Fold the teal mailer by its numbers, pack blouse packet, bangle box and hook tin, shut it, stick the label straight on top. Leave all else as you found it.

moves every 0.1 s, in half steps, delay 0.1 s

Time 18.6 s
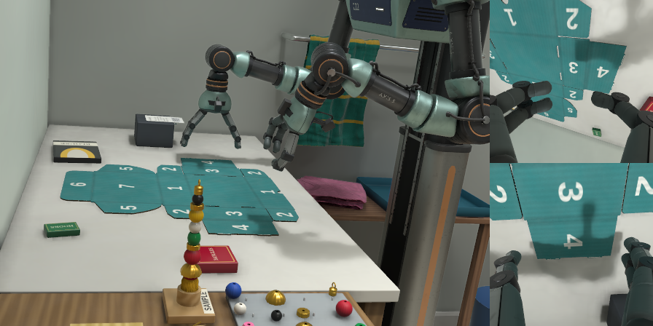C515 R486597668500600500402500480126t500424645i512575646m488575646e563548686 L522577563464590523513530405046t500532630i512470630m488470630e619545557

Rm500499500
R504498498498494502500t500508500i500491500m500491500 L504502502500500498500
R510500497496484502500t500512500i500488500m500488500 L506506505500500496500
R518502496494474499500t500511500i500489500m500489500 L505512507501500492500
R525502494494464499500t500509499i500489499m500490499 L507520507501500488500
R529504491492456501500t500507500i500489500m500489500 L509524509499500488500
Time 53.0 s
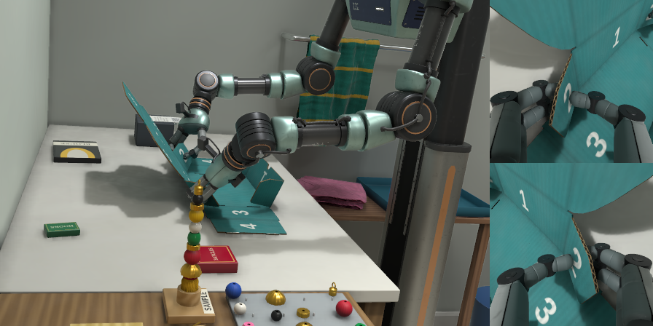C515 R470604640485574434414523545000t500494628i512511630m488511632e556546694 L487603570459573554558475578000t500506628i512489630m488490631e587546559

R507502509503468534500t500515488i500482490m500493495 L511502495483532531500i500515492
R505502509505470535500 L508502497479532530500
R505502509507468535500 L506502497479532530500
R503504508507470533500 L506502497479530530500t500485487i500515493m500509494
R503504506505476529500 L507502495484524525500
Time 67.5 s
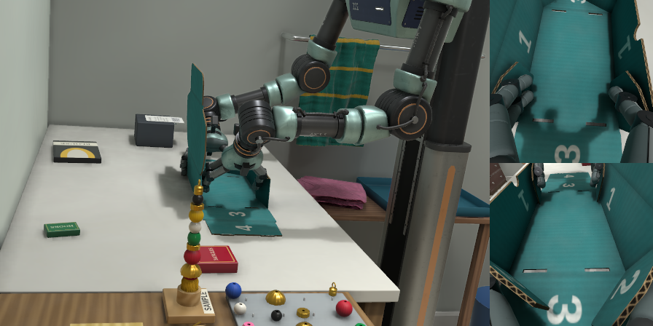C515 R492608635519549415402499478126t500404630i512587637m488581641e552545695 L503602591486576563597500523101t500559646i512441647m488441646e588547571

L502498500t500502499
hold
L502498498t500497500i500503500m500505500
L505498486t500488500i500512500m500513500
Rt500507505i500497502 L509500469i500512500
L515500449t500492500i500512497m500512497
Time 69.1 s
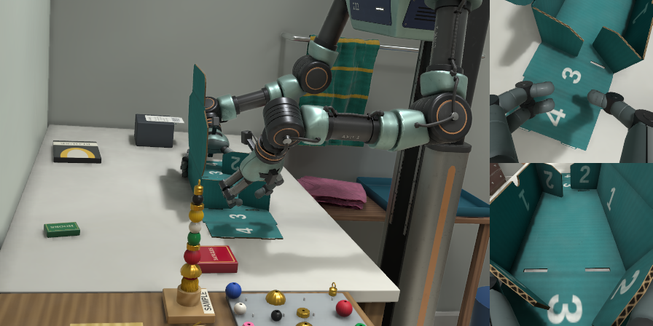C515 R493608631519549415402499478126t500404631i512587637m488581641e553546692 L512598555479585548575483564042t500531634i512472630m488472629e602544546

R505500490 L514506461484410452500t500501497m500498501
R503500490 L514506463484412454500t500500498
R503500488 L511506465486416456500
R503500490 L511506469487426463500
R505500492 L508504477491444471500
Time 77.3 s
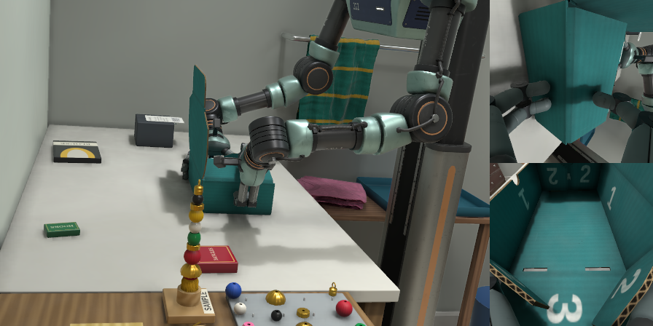C515 R494608628519549415402499478126t500404631i512587637m488581641e553546690 L508597576484565575491424564050t500534630i512467631m488468630e593546554

L503522506478498504500i500501500
Lt500497500i500502500
Lm500502500
hold
Li500502500
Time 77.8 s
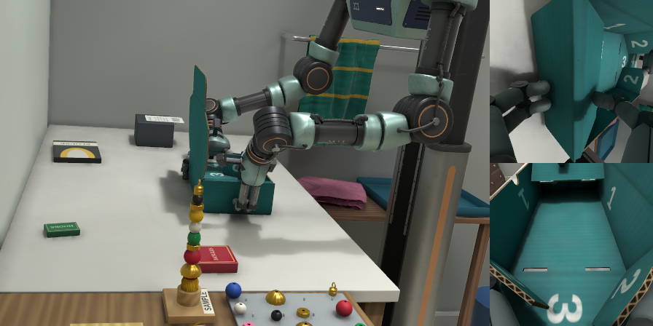C515 R494608628519549415402499478126t500404631i512587637m488581641e553546690 L508601577481576562492435576049t500533630i512467631m488468631e595547560

Lt500497500i500503499
L502504500498500498500m500502500
L502508500492500497500
L502512500484500496500t500497499m500502500
L502518500476498494500i500502500m500502500
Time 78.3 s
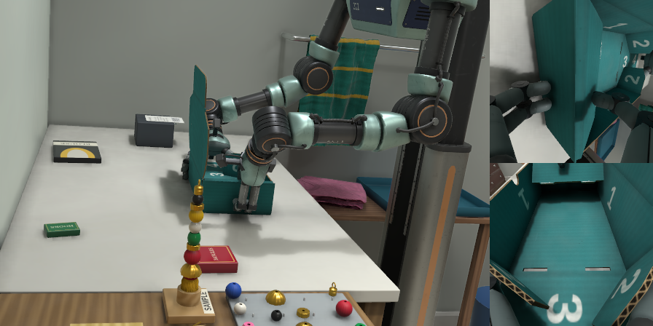C515 R494608628519549415402499478126t500404631i512587637m488581641e553546690 L508602577482577561491437577047t500533630i512469630m488469631e595547560

L502522498469498491500
L502524496467498491500
L503524494467496491500i500500501m500499500
L503522492467496491500i500499500
L501520494469498493500
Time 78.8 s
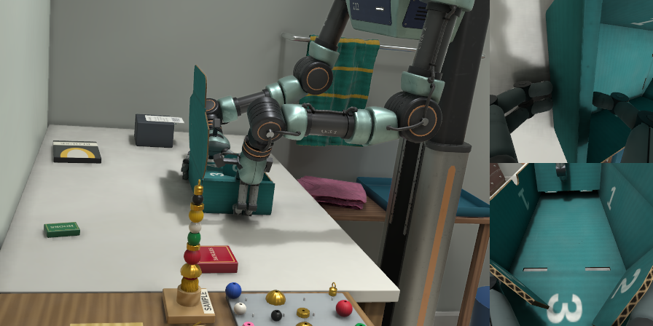C515 R494608628519549415402499478126t500404631i512587637m488581641e554546690 L508607576487591540486458590044t500532629i512470630m488470631e593548571

L500512496480500496500i500499500
Lt500499501
hold
hold
hold
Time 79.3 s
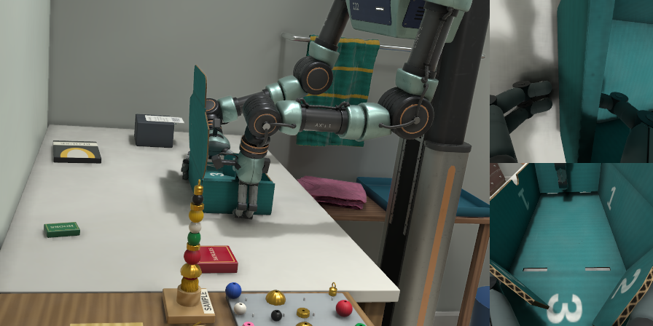C515 R494608628519549415402499478126t500404631i512587637m488581641e554546690 L508610575490596526484472595045t500531629i512470630m488469631e591548577

hold
L502500500502500500500t500498500i500503500m500503500
L502498498506500501500t500499500i500505500m500505500
L502498496510500501500i500505500m500505500
L501498494512500503500i500505500m500505500
L501496494512500503500i500505500m500505500
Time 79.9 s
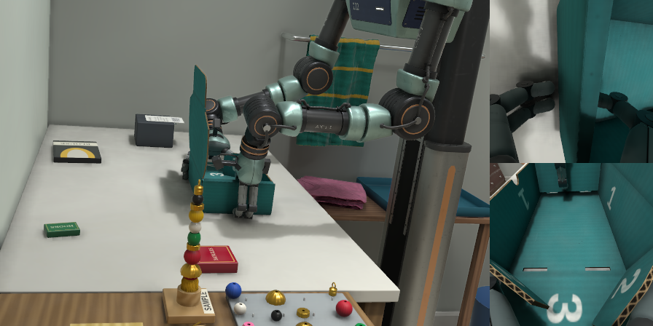C515 R494608628519549415402499478126t500404631i512587637m488581641e554546690 L508610575490595530484469594041t500531630i512474630m488473631e591548575

L503496494512500503500i500505500m500505500
L502496496512500503500t500502500i500505500m500505500
L502496496514502503500i500505500m500505500
L502496496514502501500i500505500m500505500
Ri500497502 L503496494514500501500i500505500m500505500
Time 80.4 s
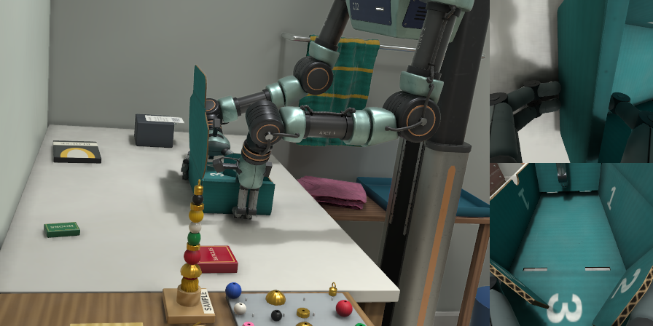C515 R494608627518549415402499478126t500404631i512587637m488581641e554546690 L508609574487591540486458590037t500534631i512481630m488481631e592548569

L502494496514500503500t500499500i500501500m500501500
L502494496512500503500t500491498i500504498m500504498
L502496498508500503500t500484495i500508495m500508495
Lt500480492i500512493m500512493
Lt500485494
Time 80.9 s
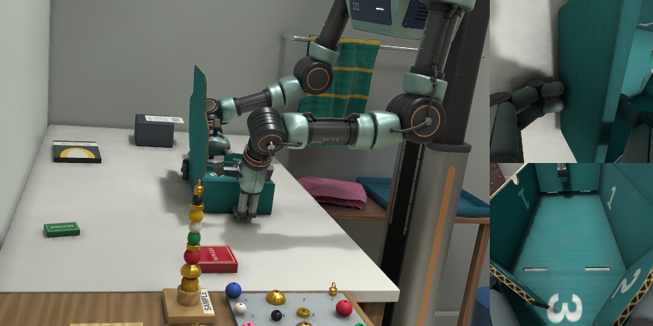C515 R494608627519549415402499478126t500404631i512588637m488581641e554546690 L508609573486586549487449585024t500527630i512486629m488486629e593547563

Lt500488495i500514496m500514496
Li500513497m500513497
Lt500491497i500514496m500514496
Lt500489495i500514494m500514494
L499498506498500500500t500488494m500514493
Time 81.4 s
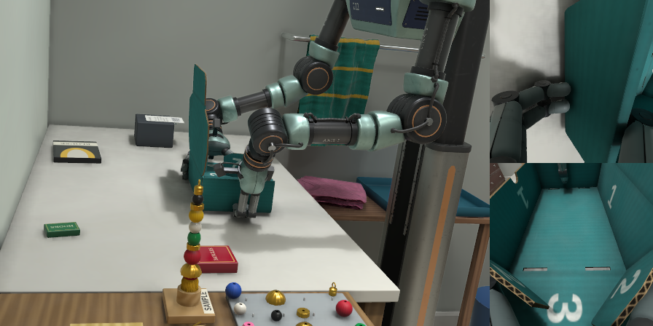C515 R494608628519549415402499478126t500404631i512588637m488581641e554546691 L508609573486586549487449585012t500520628i512491629m488491629e593547563

L499498508492500497500
L499500508486500497500t500490494i500512493m500513493
L499502508484500498500m500512493
L499502508482500498500t500492495i500510494m500511494
L499502508482500496500t500493496i500508496m500509495
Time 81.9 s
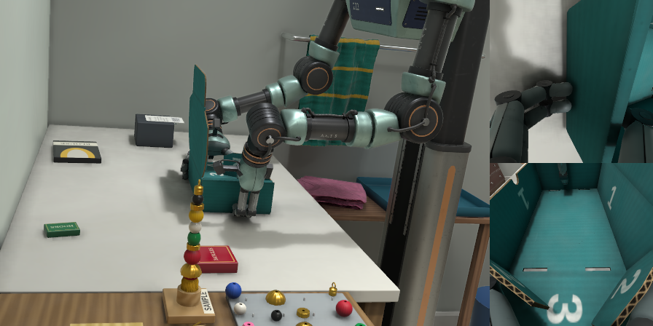C515 R493608628518549415402499478126t500404631i512588637m488581641e554546691 L508610573488591541486458590010t500520629i512493629m488493629e593548567

L499504508482498496500t500494497m500508496
L499506508482498496500
Lt500496498i500507497m500507496
Lt500496499
L499504508500500500500i500506497
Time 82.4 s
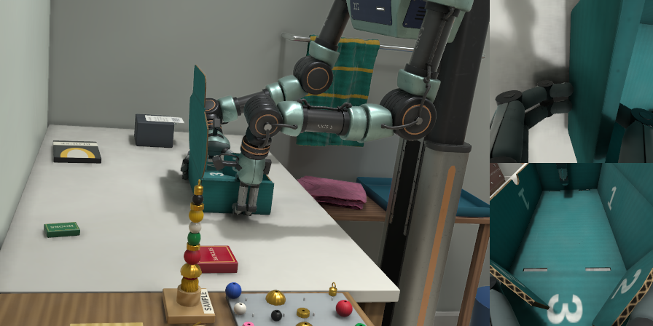C515 R494608628518549415402499478126t500404631i512588637m488581641e553546691 L508610572490596526484473595008t500519627i512494628m488494629e591548575

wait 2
L499504508t500497500i500504498m500505498
Lt500499500i500502500m500502500
L499506510t500501500i500499500m500499500
L499506510500500500500t500502499i500498500m500498500
Lt500504499i500497500m500497500
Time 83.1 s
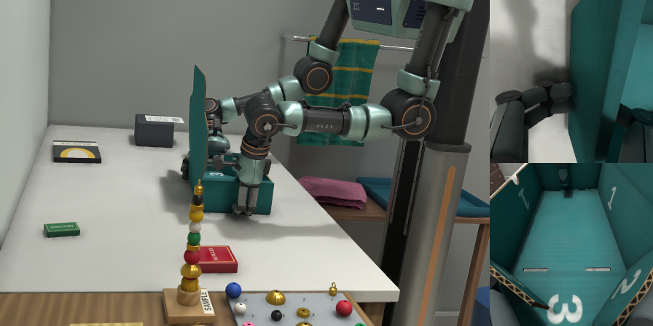C515 R494608628518549415402499478126t500404631i512588637m488581641e553546691 L508611573490596526484473595011t500520628i512493628m488493629e591548576

L501502506498500500500t500504500i500497500m500496500
L501502506t500508501i500486501m500486501
L502502504t500507502i500484501m500484501
L502502500t500506502i500487501m500488501
Lt500503502i500496501m500496501
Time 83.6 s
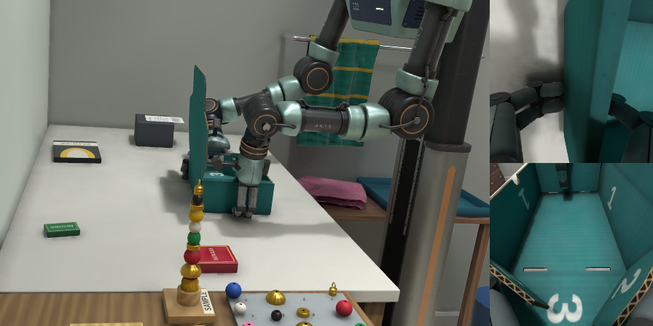C515 R494608628518549415402499478126t500404631i512588637m488581641e554546691 L508611574490596525484474595032t500529628i512480629m488480630e591548577

Lt500501502
Li500502501m500501501
Lt500498501
Lt500497500m500501500
Lt500497500
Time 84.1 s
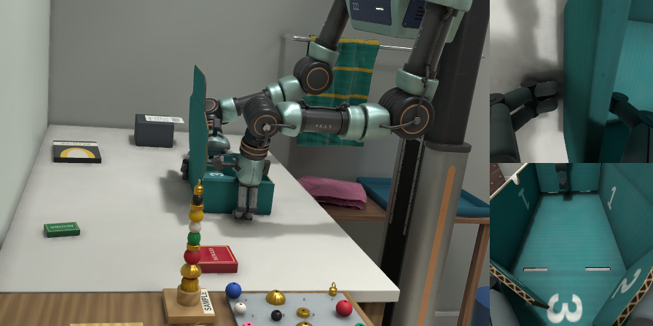C515 R494608628518549415402499478126t500404631i512588637m488581641e554546690 L508611574490596525484474595038t500531631i512477631m488476631e591548577

Lt500497499
Lt500497499
Lt500497499
Lt500497499i500502500m500502500
L502496504t500495498i500503499m500503499
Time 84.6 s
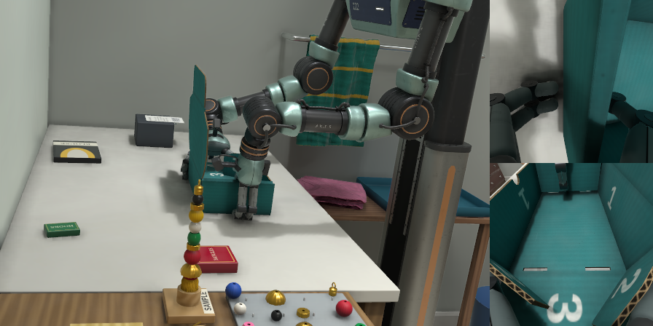C515 R494608628519549415402499478126t500404631i512588637m488581641e554546690 L508611574490596525484474595035t500529630i512477631m488477631e591548577

L499492510502500500500t500491496i500506498m500506498
L499492510504500500500t500487494i500508496m500508496
Ri500495503 Lt500490496m500506497
Lt500496499i500507498m500506498
Lt500502502i500503500m500503500
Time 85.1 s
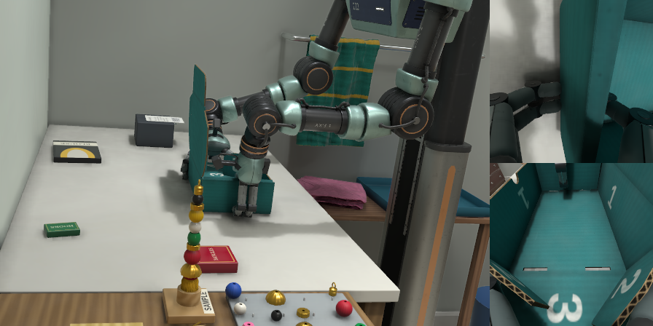C515 R494608628518549415402499478126t500404631i512588637m488581641e554546690 L508610575490596526484473595019t500518626i512482629m488482629e591548577

Lt500504502i500501501m500501501
hold
Lt500503501i500501500m500501500
Lt500497499i500505497m500505497
L500498502504500500500t500491496i500510495m500510495
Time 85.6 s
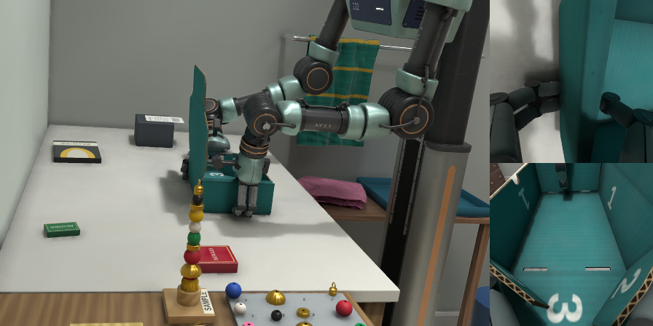C515 R494608628518549415402499478126t500404631i512588637m488581641e554546690 L508610575490596526484473595025t500523628i512480631m488480631e591548577

L502496502510502501500t500486493i500514493m500513493
L502494502512502503500t500489495
L500494502514500503500t500491497i500513495m500512495
L500496504514500503500t500494499i500512496m500511496
L500494502514502503500t500493498i500512496m500512496
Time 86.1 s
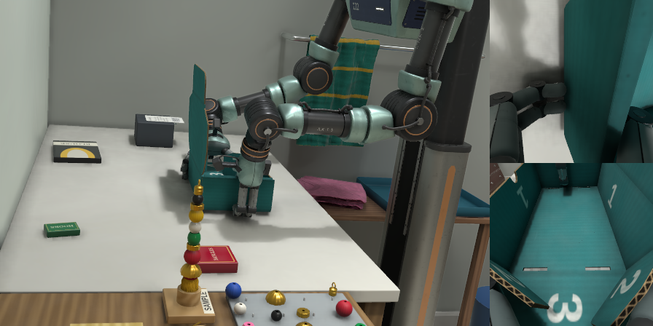C515 R493608628518549415402499478126t500404631i512588637m488581641e554546691 L508610574489593534485464592009t500513626i512487628m488487628e592548572

L500494502516502504500t500491496i500513495m500513495
L500494502516500504500t500489495i500514494m500514494
L500494502516500504500t500488493i500515493
L502494502516502504500
L502494502516502504500
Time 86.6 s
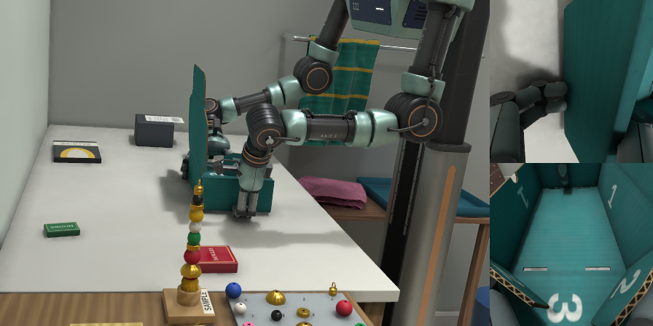C515 R493608628518549415402499478126t500404631i512588637m488581641e554546691 L508609574487589544486455588010t500514629i512487630m488487630e593548567

L500494502
L500492502508500503500t500488492i500514493m500513493
hold
L500494504t500489492i500513493m500512493
hold
Lm500512494
Lt500489493
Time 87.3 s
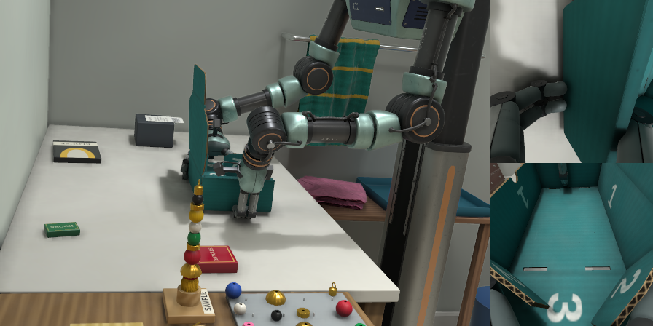C515 R494608628518549415402499478126t500404631i512588637m488581641e554546691 L508609573486587547487451586011t500515630i512487630m488487630e593548565

L500494504504500500500
L500494504500500500500
L499494506494500499500
L501494506488500499500
L501494506484500496500
L499494506482500496500
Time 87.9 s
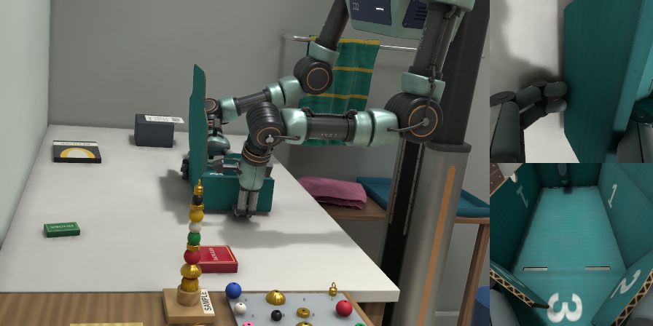C515 R494608628518549415402499478126t500404631i512588637m488581641e554546691 L508609573487590541486457589010t500514630i512487630m488487630e593548568

L499494506488500499500t500490493i500510495m500510495
L500496504496500500500
L502498504500500500500
hold
Rt500506504 Lt500491494i500509496m500508496
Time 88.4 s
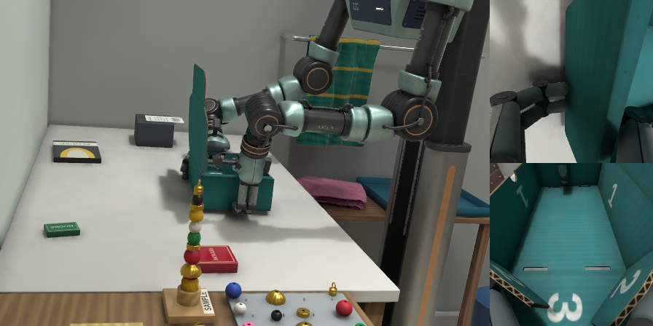C515 R493608628518549414402499478126t500404631i512588637m488581641e554546691 L508608573489594532485467593008t500514629i512489629m488489629e592548573

Rt500503502i500498501m500498501 L500498504t500493495i500507497m500506497
Rt500499500i500501500m500501500 Lt500495496i500506498m500505498
R504500498t500498499i500502499m500502499 Lt500496496i500505498m500504498
R504498500t500497498i500503499m500503498 Lt500496497i500504499
R502498502t500497496i500503498m500504497 Lt500496497m500504499
R502496502t500496496i500510494m500515492 Lt500497497m500503499
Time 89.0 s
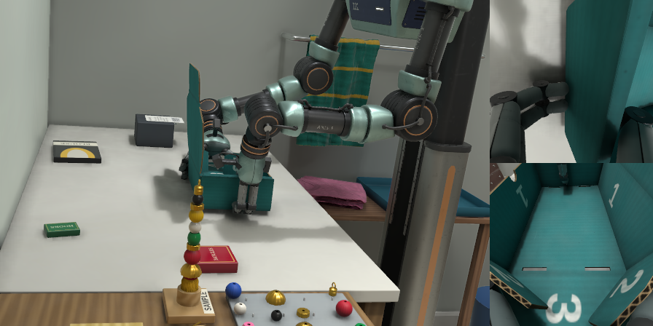C515 R494609628518549415402499479126t500401629i512593635m488584639e554546691 L508608574489594532485466593009t500515629i512489629m488489629e592548573

R498488516i500511493m500516491 Li500503499
R494476538i500510493
R493462554i500503497m500506495 Lt500495497i500504499m500504499
R496450558i500499501 Lm500503500
R502436558500504500500
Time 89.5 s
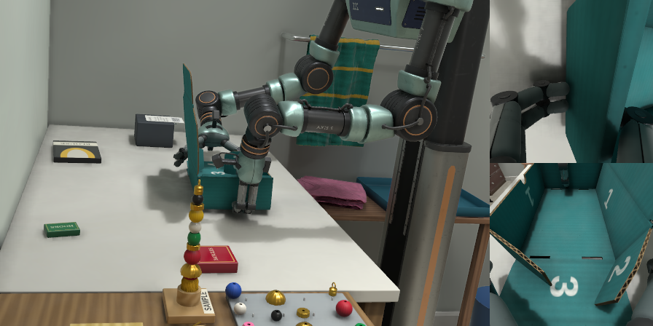C515 R492603637518549415402499478126t500398626i512603628m488601630e555546696 L508608574489594533485466593009t500515629i512490630m488490629e592548573

R511426557500506500500m500502499
R516428548498504500500
R513440537498504500500
R508460523
hold
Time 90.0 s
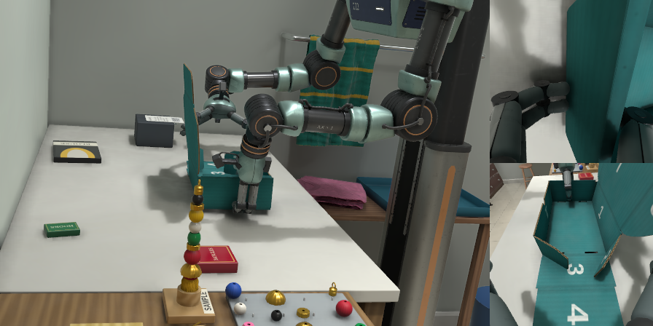C515 R494586649515549414402499482126t500398626i512603629m488603629e562544713 L508608574489594533485466593009t500516630i512490630m488490630e592548573

R502496500
hold
hold
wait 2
R504498500 L504498500
hold
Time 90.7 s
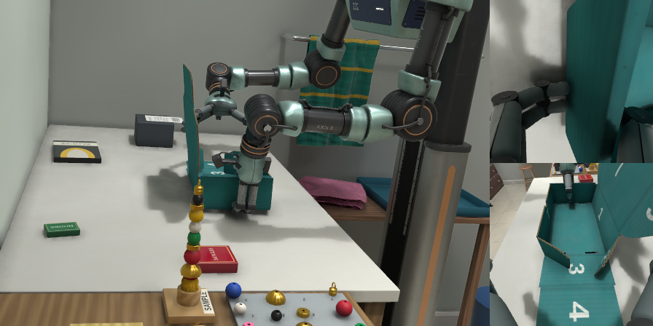C515 R494585650515549414402499482126t500398626i512603629m488602629e563543715 L508608574489594533485466593009t500516630i512490630m488490630e592548573

R504498500
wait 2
Rt500501500i500499500
Rt500505504i500495504m500495504
Rt500513511i500486510m500486510
Rt500521517i500478515m500477515
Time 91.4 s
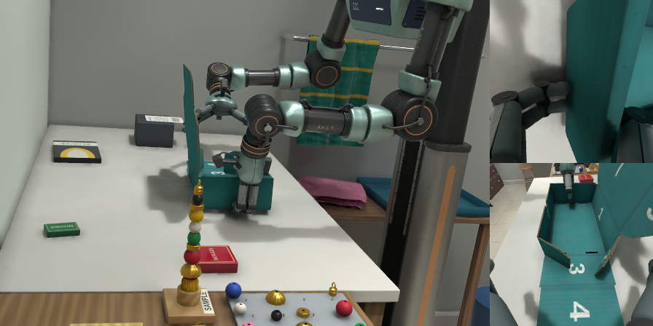C515 R495585650515549414402499482126t500401628i512600631m488600631e563543715 L508608574489594533485466593009t500516630i512490630m488490630e592548573

Rt500522516i500477514m500477514
hold
Rt500508504
hold
hold
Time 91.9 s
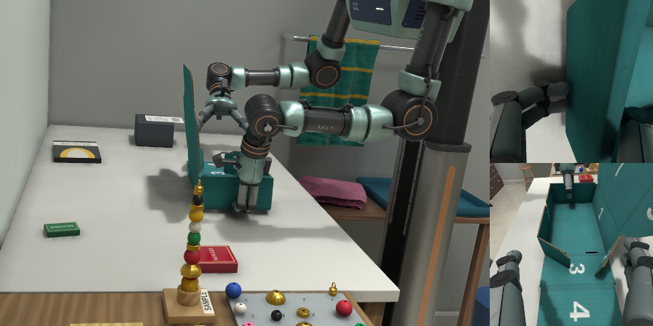C515 R495585650515549414402499482126t500425646i512575646m488575647e563543715 L508608574489594533485466593009t500516630i512490630m488490630e592548573

L502496500
R502496500e500506504 Le500508500
Re501516508 L502496500e500518500
Re501522510 Le500526500
Re501524510 Le500528500
